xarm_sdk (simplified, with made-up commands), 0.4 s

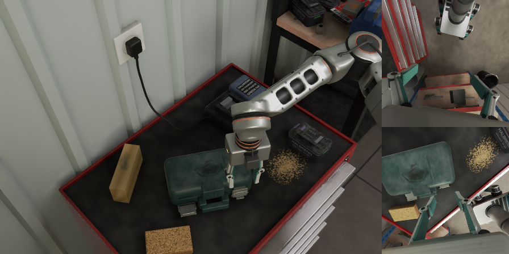R 370 -601 140, 0 0 -100, -97 25 0, 58. L 417 -44 318, 0 0 -100, 0 100 0, 144. Camera 717 -122 1109, -24 -57 -78, -91 42 -3
right.set_servo_cartesian([370.3, -600.9, 139.5, 179.8, 0.2, -104.3])
right.set_gripper_position(341)
left.set_servo_cartesian([416.7, -44.1, 317.6, -179.9, 0.0, -179.9])
left.set_gripper_position(850)

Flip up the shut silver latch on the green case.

right.set_servo_cartesian([369.3, -605.1, 104.1, 179.8, 0.1, -103.8])
left.set_servo_cartesian([416.6, -44.0, 317.6, -179.9, 0.0, -179.9])
